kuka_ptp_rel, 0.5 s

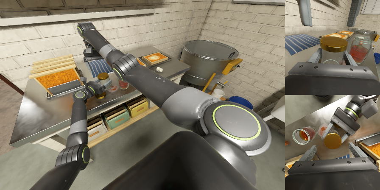R joints 87 6 27 15 -111 31, 720 -115 150, 0 0 -100, 29 96 0, 110. L joints 45 -11 60 62 -44 116, 723 -118 58, 54 -83 -10, -84 -55 0, 71. Torso joints 647. Camera 125 -44 478, 58 -38 -73, -54 -84 0

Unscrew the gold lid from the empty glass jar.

R: PTP_REL {A1 -0.97, A2 0.01, A3 1.92, A4 -0.04, A5 -0.98, A6 0.19}
L: PTP_REL {A1 -0.38, A2 -0.13, A3 0.93, A4 -0.68, A5 -0.35, A6 0.69}
L: GRIP(61.3)
